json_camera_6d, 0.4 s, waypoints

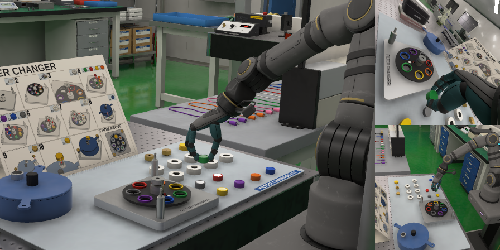R 36 69 1420, -3 96 26, -100 -5 8, 19, tips 13 23 105, 20 54 105, 6 54 105. Base. Camera 537, 4 -97 -26
{"arm": {"position": [0.036, 0.069, 1.420], "rotation": [-0.089, 0.258, -0.962, -0.996, -0.052, 0.078], "gripper": 0.019, "thumb": [0.013, 0.023, 0.105], "index": [0.020, 0.054, 0.105], "middle": [0.006, 0.054, 0.105]}, "base": [0.000, 0.000, 0.000]}

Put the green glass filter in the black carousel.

{"arm": {"position": [-0.002, 0.067, 1.346], "rotation": [0.313, 0.258, -0.914, -0.949, 0.049, -0.311], "gripper": 0.004, "thumb": [0.014, 0.034, 0.102], "index": [0.019, 0.049, 0.104], "middle": [0.005, 0.048, 0.103]}, "base": [0.000, 0.000, 0.000]}
